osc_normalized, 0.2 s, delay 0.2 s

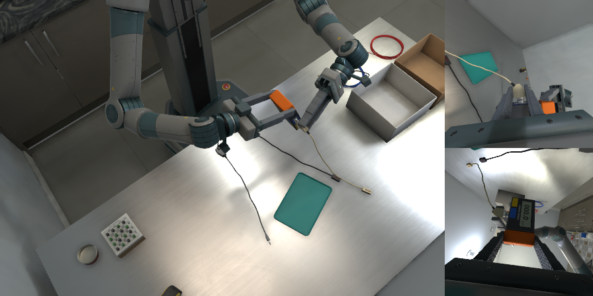R 584 -168 266, 23 94 -25, -97 21 -10, 77. L 666 -149 213, 11 -93 -34, -13 -35 93, 30. Camera 962 -698 1186, -38 29 -88, 70 71 -6

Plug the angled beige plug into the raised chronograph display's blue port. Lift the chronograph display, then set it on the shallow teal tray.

[0.019, -0.001, 0.001, -0.003, -0.023, -0.024, -0.05, -0.022, 0.003, 0.003, 0.002, 0.000, -0.013, 0.68]
